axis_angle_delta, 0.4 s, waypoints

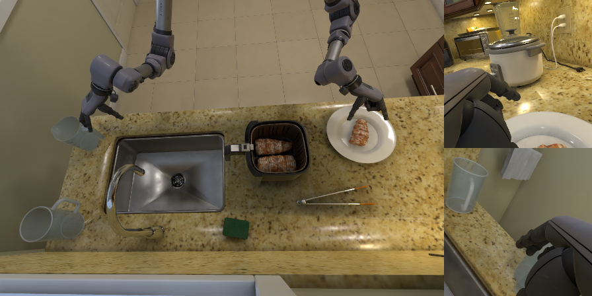R 572 -421 1120, 17 -3 -99, 55 -83 12, 96, tips 15 -12 123, 26 105 124, 5 106 125, -16 106 122, -40 102 103. L 391 566 1030, 48 26 -84, 1 -96 -29, 71, tips 15 12 123, 26 -105 125, 5 -43 74, -11 -40 66, -27 -38 59. Base. Camera 876 148 1786, -35 -15 -92, -16 98 -9

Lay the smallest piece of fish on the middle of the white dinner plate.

right position: 0.0 0.0 0.0
left position: -1.9 -1.9 3.3; rotation: 0.70 -0.71 0.00 16.8; gripper: 7.1; thumb: 0.0 0.1 0.0; index: -0.1 0.0 0.0; middle: 0.0 0.0 0.0; ring: 0.0 0.0 0.0; little: 0.0 0.0 -0.1
base: 0.0 0.0 0.0
